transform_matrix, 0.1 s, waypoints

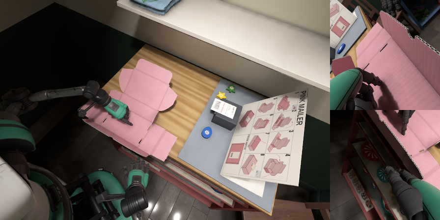R 321 -101 874, -19 -8 -98, 62 76 -18, 30, tips 55 104 74, 27 143 97, 5 154 102, -18 145 98, -40 124 85. L 447 198 863, 16 7 -98, -36 93 0, 72, tips 16 13 122, 15 -106 124, 6 -44 74, -10 -40 66, -21 -39 60. Base. Camera 343 -215 1640, 35 36 -87, 78 -62 6
right matrix: -0.762 0.621 -0.185 0.321 0.641 0.763 -0.078 -0.101 0.093 -0.178 -0.980 0.874; gripper: 0.030; thumb: 0.055 0.104 0.074; index: 0.027 0.143 0.097; middle: 0.005 0.154 0.102; ring: -0.018 0.145 0.098; little: -0.040 0.124 0.085
left matrix: -0.918 -0.364 0.160 0.447 -0.358 0.931 0.066 0.198 -0.173 0.003 -0.985 0.863; gripper: 0.072; thumb: 0.016 0.013 0.122; index: 0.015 -0.106 0.124; middle: 0.006 -0.044 0.074; ring: -0.010 -0.040 0.066; little: -0.021 -0.039 0.060
base: 0.000 0.000 0.000

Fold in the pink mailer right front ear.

right matrix: -0.765 0.617 -0.185 0.323 0.638 0.766 -0.079 -0.100 0.093 -0.178 -0.980 0.874; middle: 0.004 0.153 0.102; ring: -0.018 0.144 0.097; little: -0.039 0.123 0.085
left matrix: -0.923 -0.361 0.136 0.446 -0.352 0.932 0.084 0.200 -0.157 0.030 -0.987 0.850; gripper: 0.058; thumb: 0.019 0.008 0.123; index: 0.018 -0.091 0.128; middle: 0.006 -0.043 0.075
base: 0.001 0.000 0.000
